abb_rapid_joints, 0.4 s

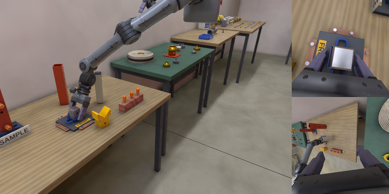R joints 54 74 -34 132 -74 10 -21, 422 -228 480, 31 53 -79, -10 -81 -58, 94. L joints 57 26 -103 29 -45 -25 -10, 569 505 33, 17 52 -84, 95 -30 0, 74. Torso joints 518. Base. Camera -74 1306 629, 26 -85 -45, -95 -30 1
T_ROB_R: MoveAbsJ [53.8,73.6,-33.7,131.7,-74.2,9.8,-20.6], vmax, fine, tool0;
T_ROB_R: g_MoveTo 94.0;
T_ROB_L: MoveAbsJ [56.7,25.9,-102.5,28.5,-44.9,-25.2,-9.6], vmax, fine, tool0;
T_ROB_L: g_MoveTo 73.8;
Set_torso [517.9];
Set_base [0.0,0.0,0.0];

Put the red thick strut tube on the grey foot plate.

T_ROB_R: MoveAbsJ [53.8,73.5,-33.7,131.7,-74.2,9.8,-20.6], vmax, fine, tool0;
T_ROB_L: MoveAbsJ [58.6,29.4,-102.5,35.3,-47.2,-27.5,-7.4], vmax, fine, tool0;
Set_base [-0.1,-0.2,0.0];
